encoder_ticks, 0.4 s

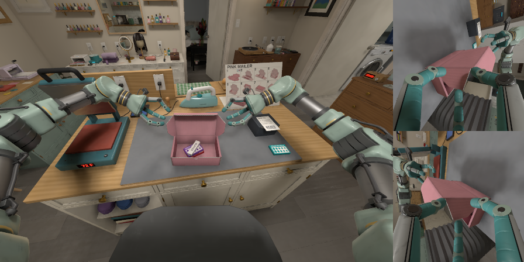R joints 76 44 -65 74 -79 90 -75, 577 -152 1051, -2 84 -54, -30 -52 -80, 54, tips 0 -35 147, 30 17 147, -30 18 147. L joints 89 44 -90 73 -58 79 -80, 580 137 1052, -3 -85 -53, 29 -52 81, 55, tips 0 36 147, 31 -18 147, -31 -18 146. Torso joints 365. Base. Head -1 43. Camera 110 -1 1404, 73 -1 -69, -2 -100 0
2914,2545,1305,2891,1154,3068,1197,54,0,-35,147,30,17,147,-30,18,147,3064,2545,1022,2881,1391,2942,1140,55,0,36,147,31,-18,147,-31,-18,146,365,0,0,2048,2037,2537

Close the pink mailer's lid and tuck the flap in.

2887,2507,1336,2879,1173,3039,1057,60,0,-38,147,33,19,147,-33,19,147,3024,2510,1073,2865,1403,2923,995,61,0,38,147,33,-19,147,-33,-19,146,365,0,0,2048,2036,2536
